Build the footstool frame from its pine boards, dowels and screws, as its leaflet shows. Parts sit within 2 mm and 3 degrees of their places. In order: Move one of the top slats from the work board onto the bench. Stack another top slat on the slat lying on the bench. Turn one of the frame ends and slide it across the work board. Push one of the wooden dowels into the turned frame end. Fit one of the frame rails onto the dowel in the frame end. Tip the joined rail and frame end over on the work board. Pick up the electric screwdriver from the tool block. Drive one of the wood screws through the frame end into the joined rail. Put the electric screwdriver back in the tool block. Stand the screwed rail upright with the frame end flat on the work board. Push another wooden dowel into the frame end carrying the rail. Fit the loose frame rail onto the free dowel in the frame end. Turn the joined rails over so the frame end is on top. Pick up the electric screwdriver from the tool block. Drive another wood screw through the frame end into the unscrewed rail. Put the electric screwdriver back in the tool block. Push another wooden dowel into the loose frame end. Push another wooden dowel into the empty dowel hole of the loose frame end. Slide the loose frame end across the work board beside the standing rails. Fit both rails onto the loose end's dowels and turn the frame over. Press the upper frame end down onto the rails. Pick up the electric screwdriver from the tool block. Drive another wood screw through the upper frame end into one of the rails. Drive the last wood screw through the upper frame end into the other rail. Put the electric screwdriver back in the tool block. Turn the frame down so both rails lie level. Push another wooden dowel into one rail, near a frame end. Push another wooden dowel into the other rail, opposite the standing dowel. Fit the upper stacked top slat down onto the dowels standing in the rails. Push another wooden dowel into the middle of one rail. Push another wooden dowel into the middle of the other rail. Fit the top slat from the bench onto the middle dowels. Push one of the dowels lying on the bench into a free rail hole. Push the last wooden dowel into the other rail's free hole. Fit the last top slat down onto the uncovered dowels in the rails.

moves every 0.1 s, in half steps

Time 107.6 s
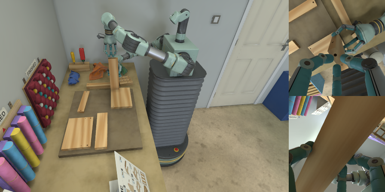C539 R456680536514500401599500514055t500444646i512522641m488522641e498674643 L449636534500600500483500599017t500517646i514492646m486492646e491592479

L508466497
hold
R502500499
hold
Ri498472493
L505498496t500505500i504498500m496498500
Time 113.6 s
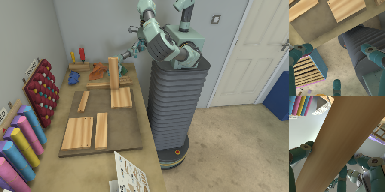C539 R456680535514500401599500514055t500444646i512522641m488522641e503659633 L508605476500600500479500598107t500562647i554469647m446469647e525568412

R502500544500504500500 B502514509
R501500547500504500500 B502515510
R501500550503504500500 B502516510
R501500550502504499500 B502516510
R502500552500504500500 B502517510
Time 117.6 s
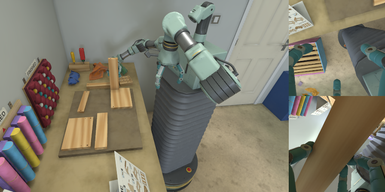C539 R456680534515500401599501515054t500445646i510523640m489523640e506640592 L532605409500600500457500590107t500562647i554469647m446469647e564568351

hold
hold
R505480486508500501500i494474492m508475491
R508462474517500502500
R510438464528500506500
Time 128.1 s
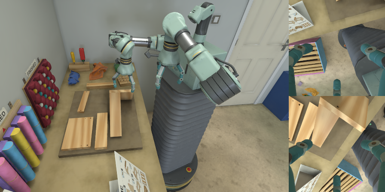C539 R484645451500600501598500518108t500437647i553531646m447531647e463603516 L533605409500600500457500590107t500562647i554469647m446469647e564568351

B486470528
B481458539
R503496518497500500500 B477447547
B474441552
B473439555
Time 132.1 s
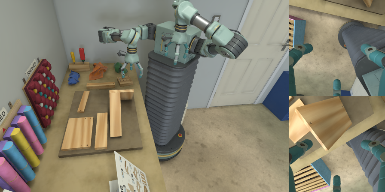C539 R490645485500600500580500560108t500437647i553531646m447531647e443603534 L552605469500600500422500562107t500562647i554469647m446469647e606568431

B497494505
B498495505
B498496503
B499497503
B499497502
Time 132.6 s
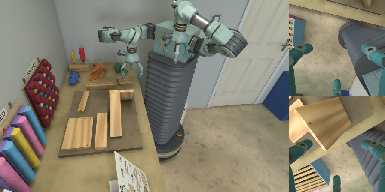C539 R490645486500600500579500561108t500437647i553531646m447531647e442603535 L553605471500600500421500561107t500562647i554469647m446469647e607568433

hold
hold
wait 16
B500500502
B500500512
B500500528
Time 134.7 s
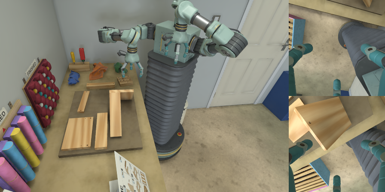C539 R490645486500600500579500561108t500437647i553531646m447531647e442603534 L553605471500600500420500560107t500562647i554469647m446469647e608568434

B499501545
B499501559
B499501569
B499501575
B498501576
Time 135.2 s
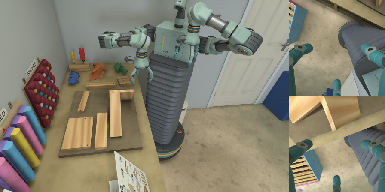C539 R506645471500600500565500576108t500437647i553531646m447531647e450603509 L571605469500600500410500543107t500562647i554469647m446469647e632568445

B498501573
B499501565
B499501554
B499501539
B499500522
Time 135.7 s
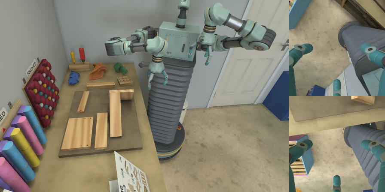C539 R527645461500600500548500588108t500437647i553531646m447531647e464603485 L591605472500600500403500523107t500562647i554469647m446469647e655568461

B498497508
B491489500
B483481499
B482480499
B489487500
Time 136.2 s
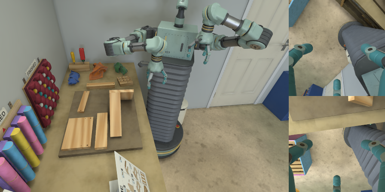C539 R524645466500600500546500589108t500437647i553531646m447531647e459603490 L587605478500600501402500522107t500562647i554469647m446469647e651568468

hold
hold
hold
hold
hold
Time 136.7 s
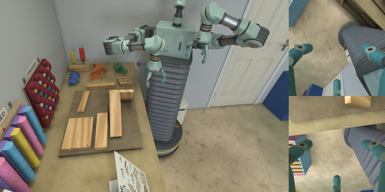C539 R524646466499600501546500589108t500437647i553531646m447531647e460603491 L587605478500600501402500521107t500562647i554469647m446469647e652568469

hold
hold
hold
hold
hold
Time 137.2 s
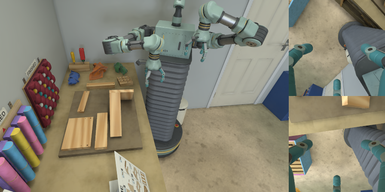C539 R522645468500600500546500589108t500437647i553531646m447531647e459603491 L586604481500600500402500522107t500562647i554469647m446469647e651568469

hold
hold
R499506506e500510500 L499506506e500510500
R498522507e500526500 L498522507e499526498
R498542504e500544500 L498542507e499544498
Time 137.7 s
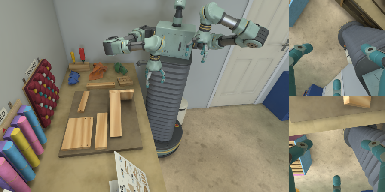C539 R523647468500600500546500589108t500437647i553531646m447531647e459604491 L586606480500600500402500522107t500562647i554469647m446469647e651569469

R498552501e500554500 L498554504e499556498
R500554500e500556500 L500554500e500558500
R501544502e500550500 L500544500e498550501
R500524503e502532499 L500524503e498532501
Re500512500
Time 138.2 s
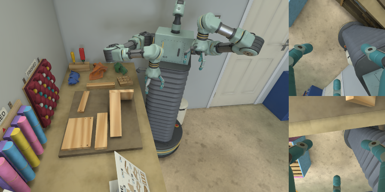C539 R523658467500600500546500589108t500437647i553531646m447531647e459616491 L586617480500600500402500522107t500562647i554469647m446469647e651581469

hold
hold
hold
hold
R497500502500510500500i498499500m501499500
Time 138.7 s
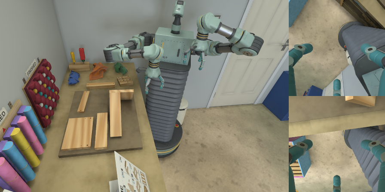C539 R523658468500600500546500589108t500437647i553531646m447531647e459615491 L586617480500600500402500522107t500562647i554469647m446469647e651581469

R492500506500522500500t500509500i491495500m509495500
R478500514502538499500t500511500i489494500m510494500
R463500521503552500500t500511500i489494500m510494500
R443500531506564501500t500507500i496497500m504498500
R428500538506572501500t500504500i496497500m504498500
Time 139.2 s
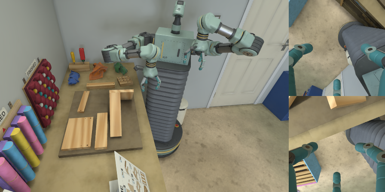C539 R517658470500600502570499571083t500449647i542525646m457525647e454618494 L586617480500600500402500522107t500562647i554469647m446469647e651581469

R414500546507574499500t500504500i497498500m504498500
R407500550508576501500t500499500i492496500m508496500
R400500554510576503500t500511498i480489496m520488496e423510580
R397502557508576504500t500505499i494496499m506497499e426504588
R395502561509576505500t500502500i505502500m496502500
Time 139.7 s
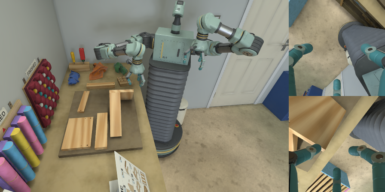C539 R496658481502600507598497521056t500458646i528517645m471517645e438621510 L586617480500600500402500522107t500562647i554469647m446469647e651581469

R392500563509576505500i511506502
R389500566511576504500
R387500570509576505500
R384502572511574507500
R382502576512574509500
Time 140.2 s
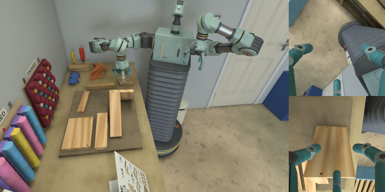C539 R472659495504599513593501463073t500455647i539522647m461522646e423622536 L586617480500600500402500522107t500562647i554469647m446469647e651581469

R379500579510574510500
R379500582510576510500
R378500584511574511500
R378502587511574511500
R377502590510572513500
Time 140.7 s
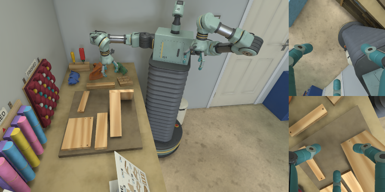C539 R444660513506598518558511419074t500455647i539522647m461522646e418619567 L586617480500600500402500522107t500562647i554469647m446469647e651581469

R380500593510570513500
R381500595508568514500
R384500595508566514500
R385500597508566514500
R388500600508564514500e522466571
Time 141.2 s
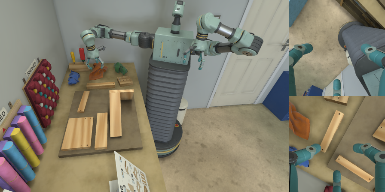C539 R420660532507598521513520403074t500455647i539522647m461522646e421615591 L586617480500600500402500522107t500562647i554469647m446469647e651581469

R387498603507562515500
R390498606507562515500
R394498608504560515500
R396498611504558515500
R400498613502556516500
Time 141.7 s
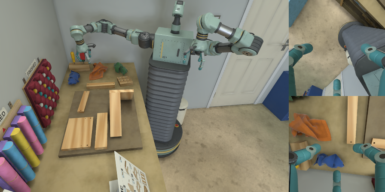C539 R392661557508597521460523411074t500455647i539522647m461522646e426609604 L586617480500600500402500522107t500562647i554469647m446469647e651581469

R403498616502556516500
R409498621499554516500e511504524
R413498626498552514500e509510518
R421498630495550514500e507512515 L504498502
R427498635494550515500e503510510
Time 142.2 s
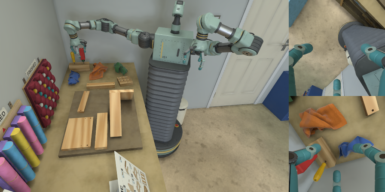C539 R373661581507598518428517433074t500455647i539522647m461522646e428609609 L586617480500600500402500522107t500562647i554469647m446469647e651581469

R440496641491548515500e504510512
R450496645488546514500
R468496641484540512500
R484498629483538511500
R498500602483532508500
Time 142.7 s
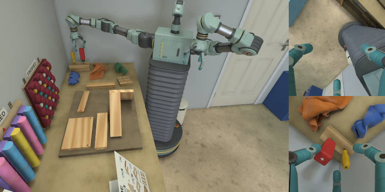C539 R361661614502600506407504463074t500455647i539522647m461522646e430610612 L586617480500600500402500522107t500562647i554469647m446469647e652581469

R508502572486528505500
R509510541492518503500
R506516518
R504514505500504500500
hold
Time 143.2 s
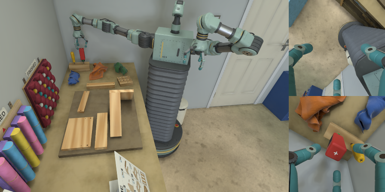C539 R361664623500600500403500476074t500455647i539522647m461522646e431612614 L586617480500600500402500522107t500562647i554469647m446469647e652581469

hold
hold
hold
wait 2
R506496501
hold
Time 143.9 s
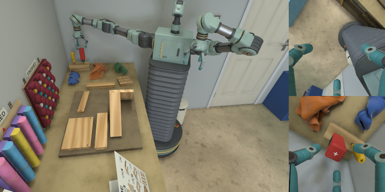C539 R362664623500600500403500477074t500455647i539522647m461522646e431612614 L586617480500600500402500522107t500562647i554469647m446469647e652581469

hold
R506496501
hold
hold
R504514502
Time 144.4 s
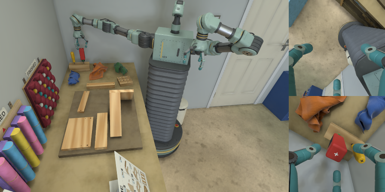C539 R362664623500600500403500477074t500455647i539522647m461522646e431612615 L586617480500600500402500522107t500562647i554469647m446469647e652581469

R504536502
R504562502500498500500
R504576502
R504584505e502560499
R502584503
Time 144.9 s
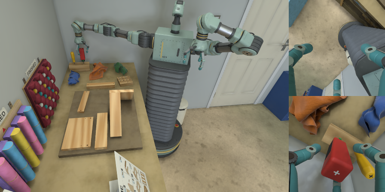C539 R362678623500600500403500476074t500455647i539522647m461522646e432621616 L586617480500600500402500522107t500562647i554469647m446469647e651581469

R504576502
R503562500
R504544502
R504530502
R504516502
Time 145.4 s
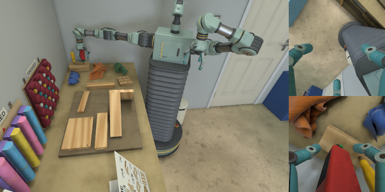C539 R362692623500600500403500476074t500455647i539522647m461522646e432629615 L586617480500600500402500522107t500562647i554469647m446469647e652581469

hold
hold
hold
hold
Rt500501500i499500500m501500500
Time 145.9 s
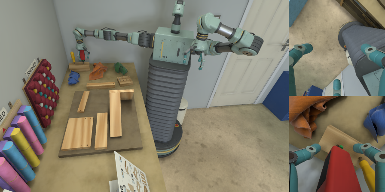C539 R362692623500600500403500476074t500455647i539522647m461522646e432630614 L586617480500600500402500522107t500562647i554469647m446469647e651581469

Rt500505500i496498500m504498500
hold
Rt500505500i496497500m504497500
Rt500505500i496497500m504498500
Rt500505500i496497500m504498500
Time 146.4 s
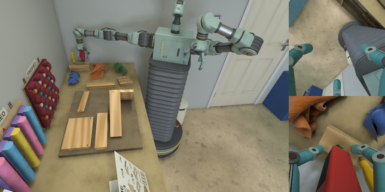C539 R362692623500600500403500476062t500462647i534519647m466520646e432630614 L586617480500600500402500522107t500562647i554469647m446469647e651581469

Rt500505500i495498500m504498500
Rt500505500i495498500m504498500
Rt500505500i495498500m504498500
Rt500505500i496497500m504498500
Rt500505500i496497500m504498500
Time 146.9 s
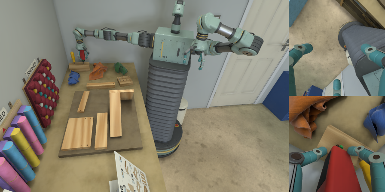C539 R362692623500600500403500476049t500469647i528517647m471517646e432630614 L586617480500600500402500522107t500562647i554469647m446469647e651581469

Rt500505500i496497500m504497500
Rt500505500i499500500m499500500
Rt500505500m499500500
Rt500501500i498499500m501499500
Rt500505498i491495497m508495498
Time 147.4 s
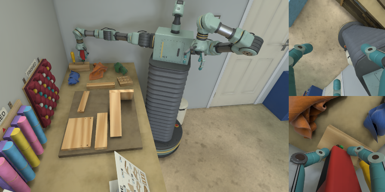C539 R362692623500600500403500476044t500474647i527516647m471516647e432630614 L586617480500600500402500522107t500562647i554469647m446469647e651581469

Rt500509496i485491494m515492495
Rt500513495i481489492m518490493
Rt500512495
hold
hold
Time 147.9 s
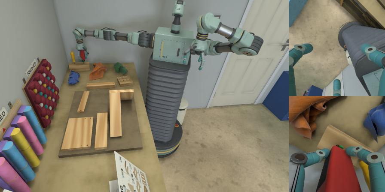C539 R362692623500600500403500476040t500475646i526514646m473515646e432630614 L586617480500600500402500522107t500562647i554469647m446469647e651581469

Rm517492493
Rt500517492i476487488m524488489
Rt500526486i465481478m534482480
Rt500528485i464480476m536481478
Rt500527485
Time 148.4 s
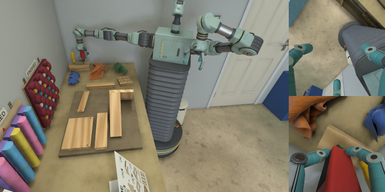C539 R362692623500600500403500476038t500476646i525513646m474514646e432630614 L586617480500600500402500522107t500562647i554469647m446469647e651581469

hold
Rm535482478
hold
hold
hold
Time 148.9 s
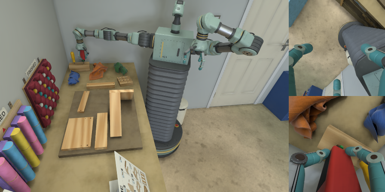C539 R362692623500600500403500476038t500476646i525513646m474514646e432630614 L586617480500600500402500522107t500562647i554469647m446469647e651581469

R501482502t500534479i457477466m543478468
R501462502t500535477i455476463m544477465
R501434502m545477464
R503416500
R504406499
